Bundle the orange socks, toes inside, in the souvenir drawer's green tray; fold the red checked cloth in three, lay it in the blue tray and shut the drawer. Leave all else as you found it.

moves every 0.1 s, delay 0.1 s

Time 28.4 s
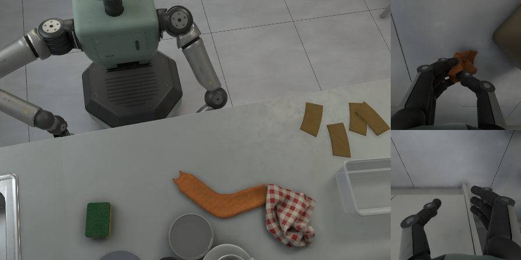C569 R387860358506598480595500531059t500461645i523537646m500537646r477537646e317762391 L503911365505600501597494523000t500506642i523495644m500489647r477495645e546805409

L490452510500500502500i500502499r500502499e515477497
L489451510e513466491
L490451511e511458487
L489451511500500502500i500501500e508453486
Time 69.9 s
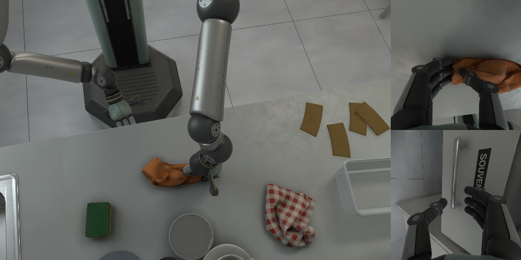C569 R462785352539557428527418450035t500473645i523525647m500525647r477525646e367708385 L520742310490599498402490484011t500515645i523486647m500486647r477485646e524646385

Lt500496500i500505500m500505500r500505500
Lt500496500i500505500m500505500r500505500
Lt500496500i500505500m500505500r500505500
Lt500495500i500505500m500506500r500505500
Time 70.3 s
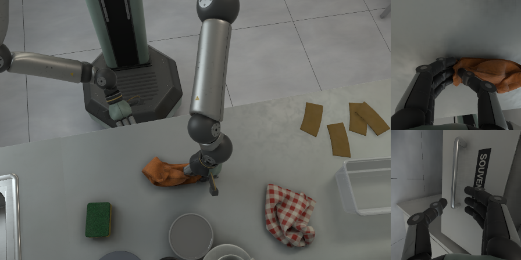C569 R462785352539557428527418450035t500473645i523525647m500525647r477525646e367708385 L520742310490599498402490484003t500512645i523492647m500491647r477491647e524646385

L500498502t500495500i500505500m500506499r500505500
L498492502t500494500i500505500m500507499r500505500
L496485501t500499499i500506500m500506499r500506500
L494475501500501500500t500497498i500502499m500504498r500503499
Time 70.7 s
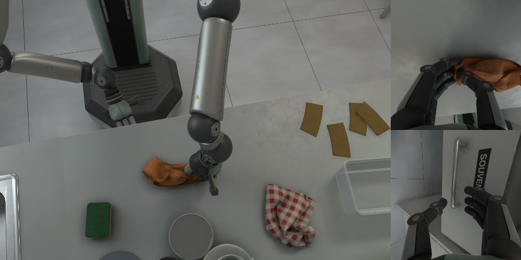C569 R462785352539557428527418450035t500473645i523525647m500525647r477525646e367708385 L520739309490599498402490484001t500511646i523497647m500492649r477496647e524644385

L492468501t500490496i500503498m500508496r500503498
L488464500500501500500t500485493i500505497m500510495r500505497
L481466500500502500500t500482492i500506497m500512495r500506497
L473473499500504500500
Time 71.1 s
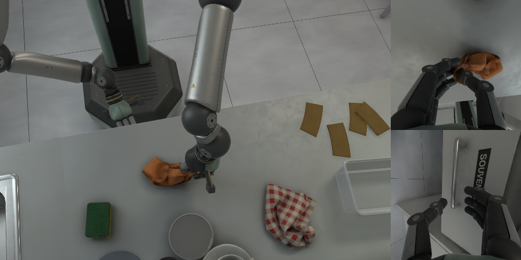C569 R462785352539557428527418450035t500473645i523525647m500525647r477525646e367708385 L515725309490599498401490486000t500508645i523502644m500490649r477501644e522635386

L466481498500505500500
L462493498500505500500
L463502499500505500500
L466509499500504500500
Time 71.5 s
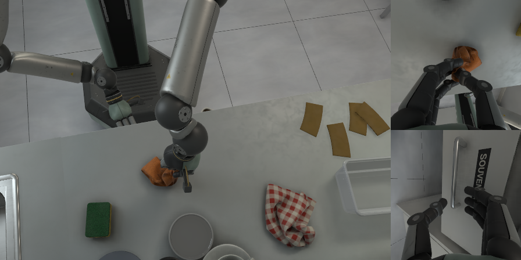C569 R462785352539557428527418450035t500473645i523525647m500525647r477525646e367708385 L501721308490599499401490493000t500505644i523504643m500488649r477503643e516632385

L470513499500503500500
L475516500500502500500
L482515501500502500500
L488512501e487515496
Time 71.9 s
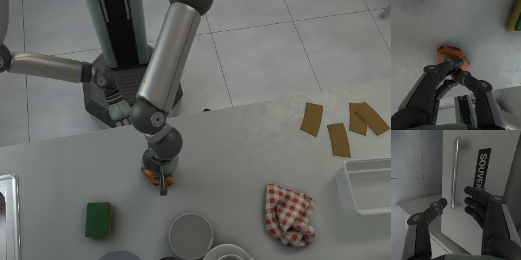C569 R462785352539557428527418450035t500473645i523525647m500525647r477525646e367708385 L489727308490600500401490497000t500505644i523505643m500488649r477503643e508636383

L493509502e490514498
L497504502
hold
hold
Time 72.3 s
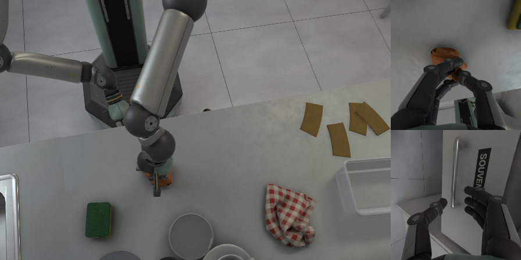C569 R462785352539557428527418450035t500473645i523525647m500525647r477525646e367708385 L486730308490599500401490498000t500505644i523505643m500488649r477503643e504640383

hold
L500499502
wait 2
L501499503
hold
L501499502
hold
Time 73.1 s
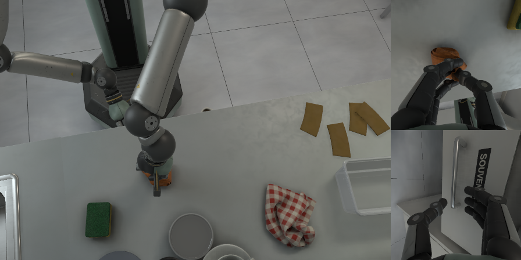C569 R462785352539557428527418450035t500473645i523525647m500525647r477525646e367708385 L486730308490599500401490498000t500505644i523505643m500488649r477503643e505640383

L500500502
L499501502
L498502502
L497503502t500493496i500496501m500513495r500497501
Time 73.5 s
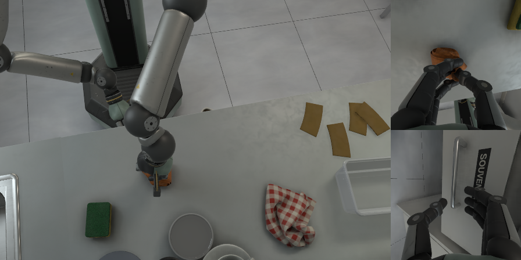C569 R462785352539557428527418450035t500473645i523525647m500525647r477525646e367708385 L486731308490599500401490498000t500505644i523505643m500488649r477503643e504640383

L497503502t500498498i500493502m500509496r500494502
L497501503t500505500i500487503m500503497r500488503
L498500503t500503501i500492503m500506497r500493503
L498500502t500506501i500492501m500503497r500493501
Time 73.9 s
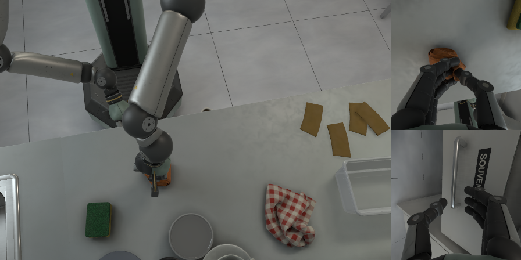C569 R462785352539557428527418450035t500473645i523525647m500525647r477525646e367708385 L484732308490599500401490498001t500508644i523495646m500490648r477494646e503641383

L498500502i500496501
L498499502t500507500i500494500m500498498r500494500
L497499502t500503500i500498500m500499499r500498500
L494499502t500503500i500495500m500495500r500495500
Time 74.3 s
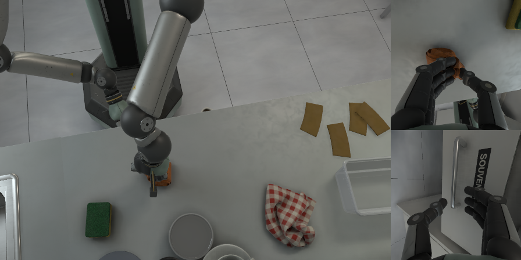C569 R462785352539557428527418450035t500473645i523525647m500525647r477525646e367708385 L483732308490599500401490498006t500514645i523489646m500490645r477489646e502641383

L490499503t500501500i500497500m500497501r500497500
L486497502t500504500i500494500m500494501r500494500
L483495502t500502500i500498500m500498501r500498500
L485486502t500504500i500496500m500495500r500496500
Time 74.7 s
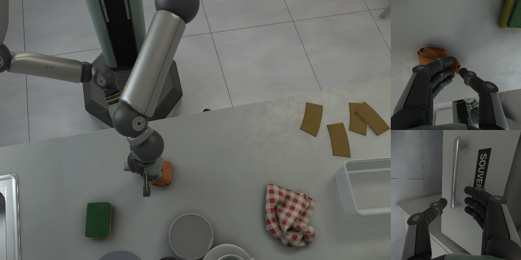C569 R462785352539557428527418450035t500473645i523525647m500525647r477525646e367708385 L478731308490600500401490498014t500517645i523485646m500485646r477485646e499641383

L491477502t500502500i500499500m500498500r500498500
L500475502500496500500t500505500i500495500m500495500r500495500
L506478503500492499500t500502500i500498500m500498500r500498500
L508485504500486498500t500504500i500496500m500496500r500496500
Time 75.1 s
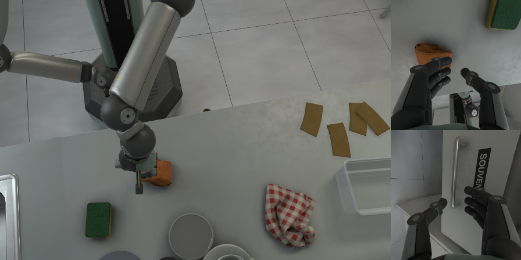C569 R462785352539557428527418450035t500473645i523525647m500525647r477525646e367708385 L476722308491600499401491492021t500520645i523481646m500481646r477481646e499635383

L508492504500481498500t500502500i500498500m500499500r500499500
L508495503499479498500t500505500i500495500m500496500r500496500
L508496503499479497500t500502500i500499500m500498500r500499500
L508496503500479497500t500504500i500496500m500495500r500496500
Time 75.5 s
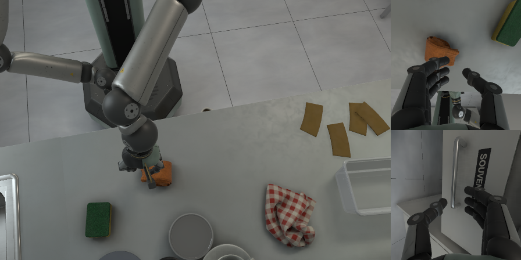C569 R462785352539557428527418450035t500473645i523525647m500525647r477525646e367708385 L480720308495600496407494463028t500524645i523478646m500478646r477478646e503634383

L508497504500479497500t500501500i500499500m500498500r500498500
L507497504500479497500t500504500i500496500m500496500r500495500
L508498503500479498500t500502500i500499500m500499500r500498500
L507499503500478498500t500505500i500496500m500496500r500496500
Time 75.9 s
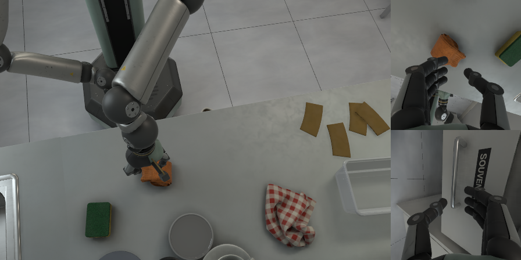C569 R462785352539557428527418450035t500473645i523525647m500525647r477525646e367708385 L482719309500600495421497439033t500526645i523475646m500475646r477475646e503634383

L508499503500478498500t500501500i500499500m500499500r500499500e498499500
L507500503500477500500t500504500i500496500m500496500r500496500e499499500
L508500503500475501500t500501500i500498500m500499500r500499500e500500500
L508501503500475501500t500504500i500495500m500496500r500496500e499506499
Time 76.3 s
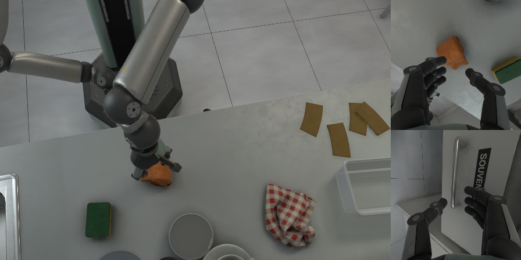C569 R462785352539557428527418450035t500473645i523525647m500525647r477525646e367708385 L486719309503600495450497413040t500530645i523472647m500472647r477472647e503634383

L508501503500475501500t500501500i500499500m500499500r500499500e499507499
L506502502500475502500t500504500i500496500m500496500r500496500e499506499
L506502502500477502500t500502500i500499500m500499500r500499500e499502500
L505502503500482501500t500505500i500496500m500496500r500496500
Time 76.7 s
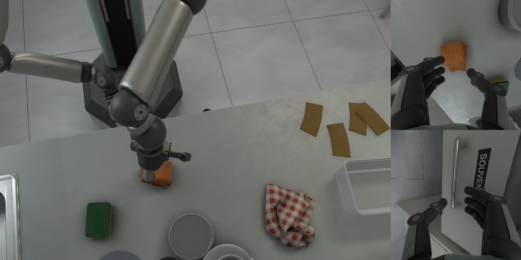C569 R462785352539557428527418450035t500473645i523525647m500525647r477525646e367708385 L488720309502600496481497402045t500532645i523469647m500469647r477469647e504635383

L503501503500487501500t500507500i500494500m500493500r500493500
L501500502500493501500t500510500i500490500m500490500r500490500
Lt500511500i500489500m500489500r500489500
Lt500512500i500489500m500489500r500489500
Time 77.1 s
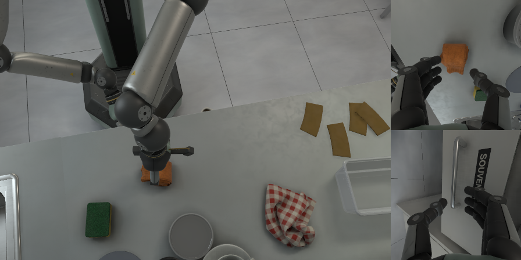C569 R462785352539557428527418450035t500473645i523525647m500525647r477525646e367708385 L489720309501600497497497400063t500541645i523460647m500460647r477460647e505635383

Li500492500
hold
hold
L501501503t500503500i500498500m500498500r500498500
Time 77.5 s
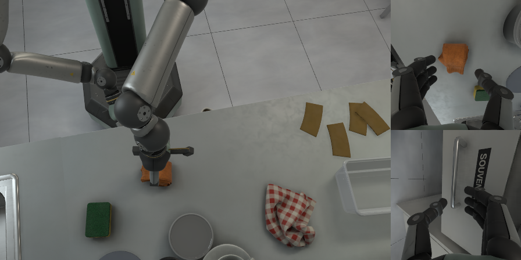C569 R462785352539557428527418450035t500473645i523525647m500525647r477525646e367708385 L489720309501600497497497400078t500549645i523453647m500453647r477453647e505635383

L501503503t500502500
L501506502501499500500t500504500i500496500m500496500r500496500
L502507502t500501500i500499500m500498500r500499500
L501508502501499500500t500504500i500496500m500496500r500496500
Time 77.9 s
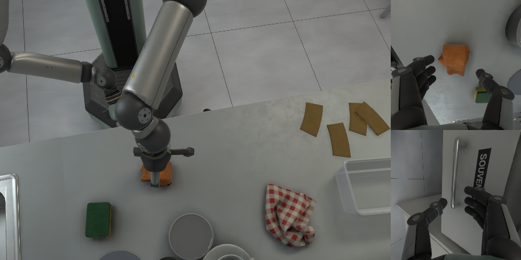C569 R462785352539557428527418450035t500473645i523525647m500525647r477525646e367708385 L490723309501600498497498400084t500552645i523450647m500450647r477450647e503637383

L502508502501498500500t500501500i500499500m500499500r500499500
L502509502501498501500t500505500i500496500m500496500r500496500
L502509503501499501500t500501500i500499500m500499500r500499500
R502502498 L502509503501499500500t500504500i500496500m500496500r500496500e490511499
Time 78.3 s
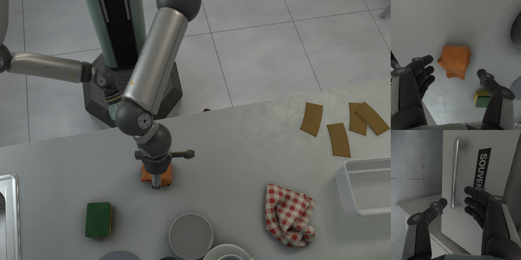C569 R462785352539557428527418450035t500473645i523525647m500525647r477525646e367708385 L490727309501600500500500400090t500554646i523447647m500447647r477447647e501641383

R504505495t500501500i500499500m500499500r500499500 L501509503502499500500t500501500i500499500m500499500r500499500e487510498
R505509492 L501509502501498500500t500505500i500496500m500496500r500496500
R506512490t500502500i500498500 L501509502501499500500t500502500i500499500m500499500r500499500
R508513488t500503499i500499500m500499500r500499500 L501512503t500505500i500496500m500496500r500496500
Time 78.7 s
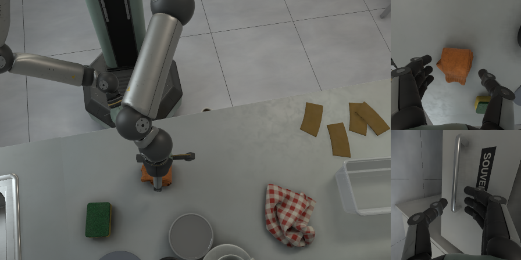C569 R464788349539557428527418450033t500474645i523524647m500524646r477524646e368709385 L491731309501600502502502400094t500557646i523445647m500445647r477445647e498644382

R508513488t500507498i500497499m500497499r500497499 L501516503t500501500i500499500m500499500r500499500
R506510490t500503500i500497500m500497500r500497500 L502517503t500504500i500496500m500496500r500496500
R504506493t500503499i500498500m500498500r500499500 L501517503t500505500i500495500m500495500r500495500
R502503495t500510497i500495499m500495499r500495499 L500513503t500504499
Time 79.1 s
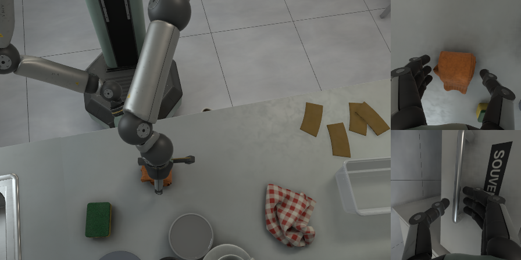C569 R467794344539557428527418450026t500478644i523521646m500522646r477521646e372711387 L491739309501600502502502400103t500561646i523441647m500441647r477441647e496650383

R501501497t500501501i500498501m500498501r500500501 L500509503
Rt500502500i500498500m500498500r500500501 L500504502
Rt500508498i500495499m500495499r500497500
Rt500497501i500501500m500500501r500503502
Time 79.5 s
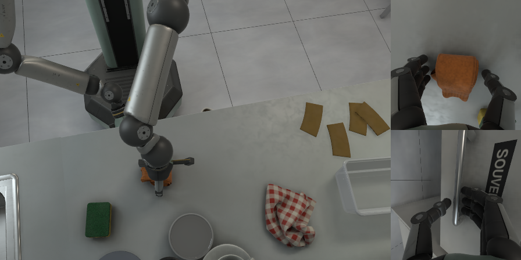C569 R467794343539557428527418450018t500483644i523518646m500518646r477516645e372711387 L491742309501600502502502400107t500563645i523438647m500438647r477439647e495652383

Rt500498502i500500501m500500501r500503502 Lt500496500i500500499r500501500
R500499500t500500502i500497501m500497501r500500502 Lt500492500i500504499m500504499r500504499
Rt500503501m500494500r500498502 Lt500489500i500507500m500507500r500507500
Rt500505500i500494500m500494500r500497501 Lt500490500i500510500m500510500r500509500
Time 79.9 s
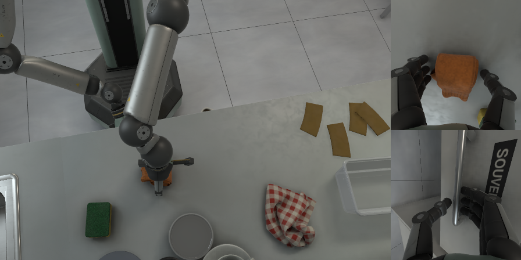C569 R467794343539557428527418450017t500483645i523517647m500517647r477515646e372711387 L491742309501600502502502400099t500558645i523441646m500441647r477441647e495652383

Rt500505500i500494500m500494500r500496501 Li500511500m500511500r500510500
Rt500505500i500494500m500494500r500496501 Lt500496500i500511500m500511500r500511500
Rt500505500i500494500m500494500r500495500 Lt500496500i500505500m500504500r500505500
Rt500505500i500494500m500494500r500494500 Lt500495500i500505500m500505500r500505500
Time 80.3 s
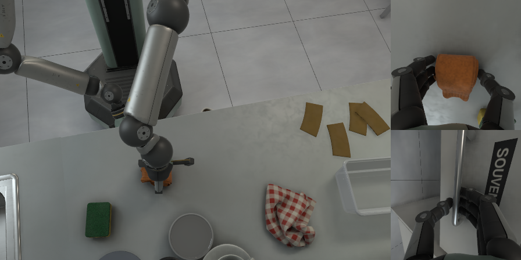C569 R467794343539557428527418450002t500489645i523509647m500509647r477509647e372711387 L491742308501600502502502400079t500550645i523454646m500454647r477454647e495652383

Rt500505500 Lt500502500i500501500m500501500r500501500
Rt500505497i500497498m500497498r500497498 Lt500497500i500506500m500505500r500505500
Rt500513493i500493496m500493496r500494497 Lt500501500i500502500m500501500r500501500
Rt500507496i500496497m500495497r500498498 Lt500497500i500502500m500502500r500502500
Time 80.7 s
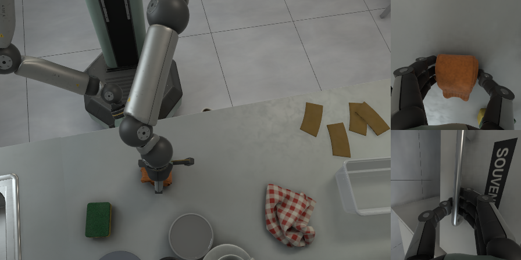C569 R467794343539557428527418450000t500493644i523506647m500507647r477503645e372711387 L491742308501600502502502400074t500548645i523458646m500457647r477457647e495652383

Rt500512493i500493496m500492496r500496498 Lt500497500i500502500m500502500r500502500
Rt500520488i500489494m500487493r500493496 Lt500487499i500507499m500507499r500507499
Rt500520487i500488494m500486493r500493496 Lt500499500i500499500m500501500r500501500
Rt500520488i500488495m500485493r500494497 Lt500499500i500501500m500501500r500501500
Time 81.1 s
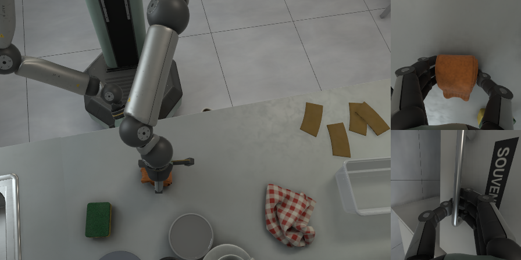C569 R467795342538557428527418449000t500496642i523505645m500508647r477497642e372711387 L491742308501600502502502400063t500542645i523461646m500461646r477460646e495652383

Rr500497499 Li500497500m500497500r500497500
Rr500499500 Li500498500r500498500
Lt500498500i500501500m500501500r500501500
R499498506
R498498511 Lt500493499i500505500m500505500r500504500
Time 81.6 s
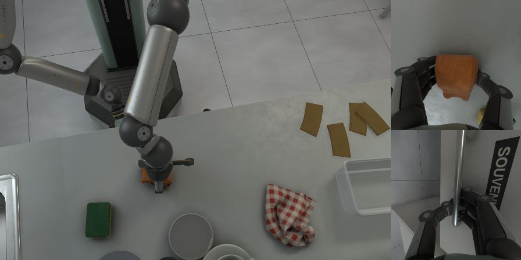C569 R467795342538557427527418449000t500496642i523505646m500508647r477494641e373712387 L491742308501600502502502400067t500543645i523459646m500459646r477459646e495652383

R496498518e498500500 Lt500497500i500503500m500502500r500503500
R494498526i500487494m500484493e497500501 Lt500495500i500504500m500504500r500505500
R492497537501498500500i500484492r500498499e495502504 Lt500499500i500500501m500501500r500501500
R490497546502498501500e494504506 L500497505t500489499i500506500m500506500r500505500
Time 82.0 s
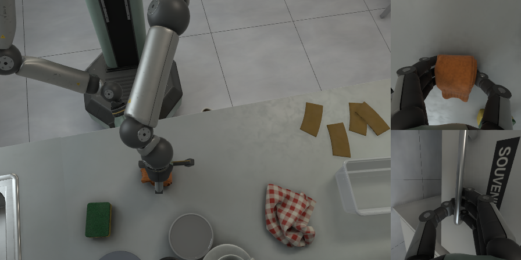C569 R465795347538557427527418449000t500497642i523509648m500508647r477497642e372712388 L491742308501600502502502400058t500538645i523463646m500463647r477463646e495652383

R489497547r500497499e497506507 Lt500478495i500511498m500511498r500511498
R489498544501500501500t500519488i500488494e500507508 L501498504t500472492i500516497m500516497r500515497
R489498544502500501500 L501494503t500477493i500514497m500514497r500514497
R489498546502499502500e495513519 L500487504t500489498i500510499m500509499r500509499
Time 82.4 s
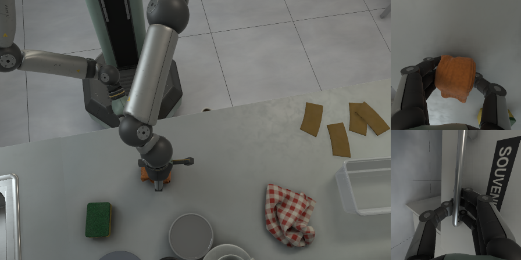C569 R461795364538559429528420447000t500497642i523505646m500508647r477494641e371714391 L491741309501600502502502400031t500521641i523473645m500473645r477472645e495652383

R489498546502499502500m500483493e491517527 L500478504t500500502i500504501m500504501r500504501
R488498546502499501500e487520535 L500472506t500505504
R488498546502499501500e484521542 L501470508m500501501
R488498546502500502500e482520548 L501470511500499501500t500504503i500501501m500501501r500501501e519472502
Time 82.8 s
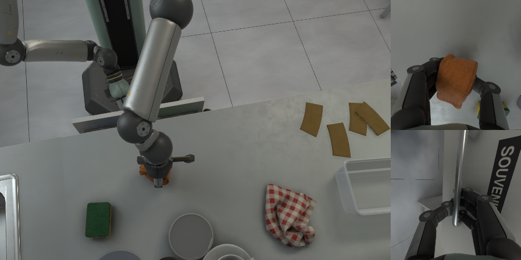C569 R457795382537563432529422444000t500497642i523505646m500508647r477493641e368721401 L491733309501600502502502400016t500514641i523481645m500480645r477480645e498645382

R488498545e482516551 L502474521500498501500t500504502i500500501r500500501e535468506
R488498545501499501500e482512551 L503478530500497500500m500500501
R489498542501499502500e483509547 L503485537500497500500
R490498537e486506544 L503492542500497500500e546479517
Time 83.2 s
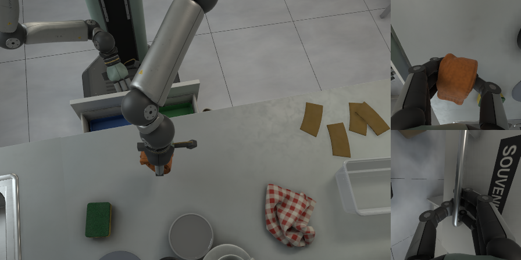C569 R453795403536566434531425442000t500497642i523505646m500508647r477493641e360729428 L492721318500600501505501400020t500519644i523481646m500480646r477480646e519630386

R492498529i500488495e488502536 L502496543500497500500t500501501e541482518
R494498523500499500500e490500528 L502497544500497500500t500502501
R495498517e493499520 L502497542500497501500
R496498512e495499514 L503497539500497500500
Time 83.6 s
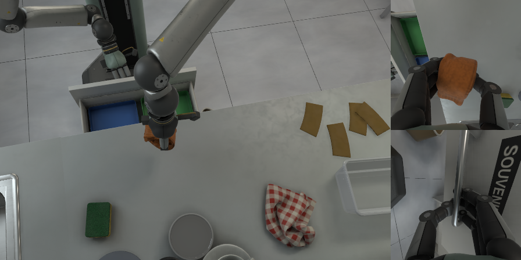C569 R450795413535567434531425441000t500497642i523504646m500508647r477493641e358730439 L494720334501600500509500400022t500520644i523480646m500480647r477480646e533625392

R498498507500500500500e497499508 L502497531500498500500
L501498522
L500498512
L499499505
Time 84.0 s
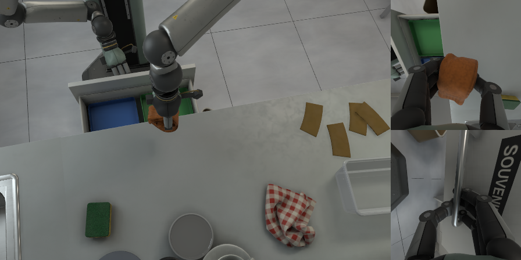C569 R450795415535567434531425441000t500497642i523504646m500508647r477493641e357730443 L495719347500600499512499401023t500521645i523480646m500480647r477480646e543623397

L499499501500499500500
hold
hold
hold
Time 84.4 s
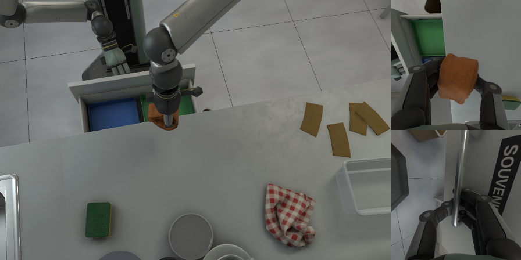C569 R450795415535567434531425441000t500497642i523504646m500508647r477493641e357730443 L495719348500600500513500401023t500521645i523480646m500480647r477480646e544623398

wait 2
R499498502t500513493i500493497m500488495 L499500509
Rt500503498i500498499m500497499e496499506 L499501519
Rt500499500i500501500m500501500 L498501529500499500500
Rt500501500i500499500m500499500e496499507 L497501536500498500500e513495511
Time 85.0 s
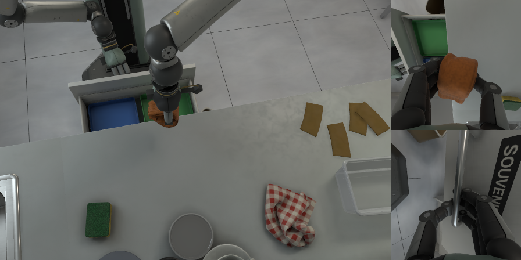C569 R450795415535567434531426441000t500496643i523505646m500509648r477493641e356729444 L495720353500600500513500401023t500521645i523480646m500480647r477480646e548623400

Rt500501499i500499499m500500499r500501500e496498508 L497502541500498500500e513494513
R499499501t500501499i500499499e496498508 L497504543501498500500e514499512
R500499500t500499499i500501499m500502499r500503500e497499507 L497510541501498500500e513506509
Ri500500499m500501500r500502500e497499507 L498516538500498500500e510510506
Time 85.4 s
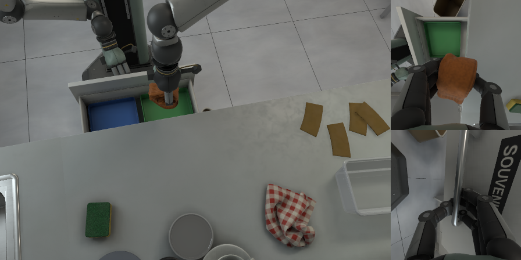C569 R450795416535567434531426441000t500495643i523506647m500510647r477494641e355729448 L495722370500600500516500401023t500521645i523480646m500480647r477480646e554623405

Rt500496499i500503499m500503500r500505500 L498524531501498499500e504513499
Rt500496500m500501500r500506502 L498530523501498498500
Rt500492501i500507500m500503500r500512504 L498533514501499497500
R499499499t500494502i500505501m500501500 L499536509501499497500
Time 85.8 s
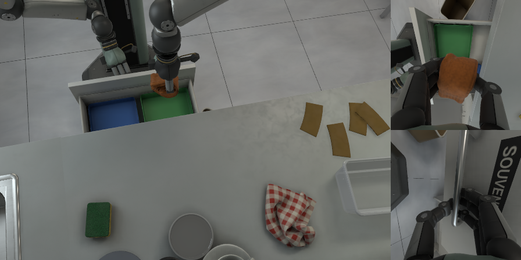C569 R450795416535567434531426441003t500492642i523509646m500512647r477498641e355729449 L494731381502600500519500402023t500521645i523480646m500480647r477480646e555627404

R500499499t500492502i500506501m500504500r500513504 L499537504501499497500
R499498501t500491502i500507501m500506500r500513503 L499537502500499497500
R494493506500497500500t500488501i500509500m500509499r500516502 L499536502500499497500
R488485510500494500500t500488501i500510500m500510500r500519502 L500537502500499497500e488522489
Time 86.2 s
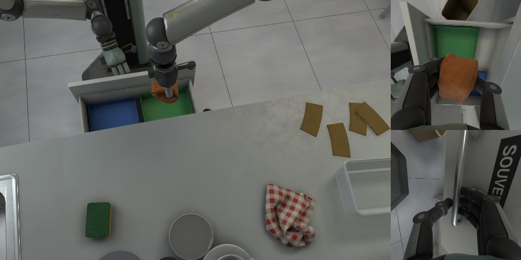C569 R449794416536567435532426441018t500482645i523517647m500517647r477511645e353728449 L494749383507600501520500402023t500521645i523480646m500480647r477480646e549641397

R482473515499490500500t500492500i500508500r500517501 L500537502500499497500
R478462518499487499500m500504500r500507500 L499537502500499497500
R480453512498485499500r500501500 L499536502501499497500
R486448501497485498500r500498500e462473477 L500534502
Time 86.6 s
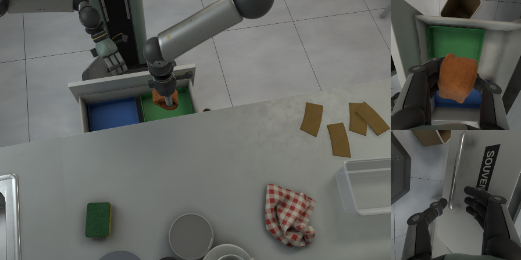C569 R442781422546566441540425447035t500473645i523526647m500525647r477528647e337720446 L494766384511599503522500402023t500521645i523480646m500480647r477480646e543652393

R495451486491483497500r500498500e468473468 L500527501500499498500
R502456473485481496500e472471462 L500519501
R507461464481480495500e476469459 L500509501
R509465461479480494500i500499500r500499500e479466458
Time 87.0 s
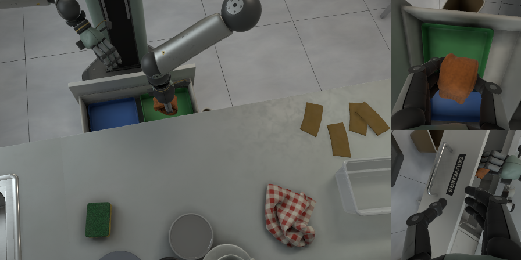C569 R440763417560558445548419467036t500473645i523526647m500526647r477527647e327711435 L494776384514599503523500403023t500521645i523480646m500480647r477480646e540658392

R509466462478479495500 L500499501
R507466464477478497500
R505467467477478498500
R504468468478477499500m500499500
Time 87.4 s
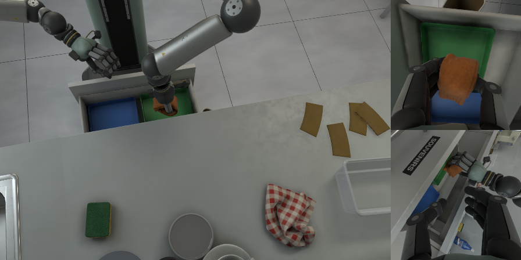C569 R443748400579537451547412510036t500473645i523525647m500526647r477526647e318696419 L494777384514599503523500403023t500521645i523480646m500480647r477480646e540658392

R503470471478477500500
R501472472478478501500
R500475473478478503500
R499476472477478506500
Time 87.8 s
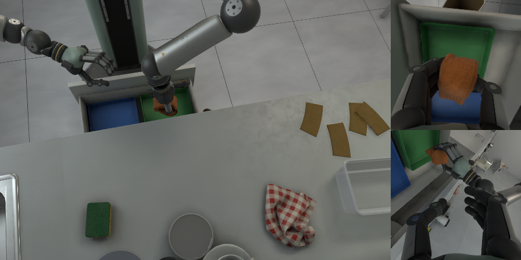C569 R444735387592525470538423552035t500473645i523525647m500525647r477526647e312679411 L494777384514599503523500403023t500521645i523480646m500480647r477480646e540658392

R499479473479479507500t500501500r500499500
R498481472479479509500
R497482470479479511500
R496483468479480512500t500501500i500499500
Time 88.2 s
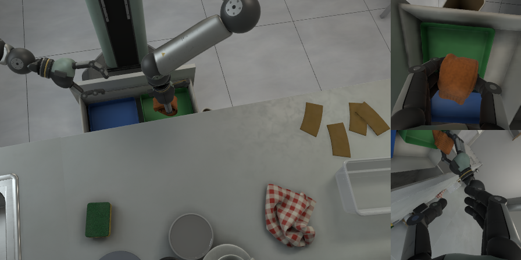C569 R443726375595529492522449583034t500473645i523525647m500525647r477525647e311669406 L494777384514599503523500403023t500521645i523480646m500480647r477480646e540658392

R496481466480482515500
R496478464480483517500e516482471
R494473464481486519500
R492468465483489519500
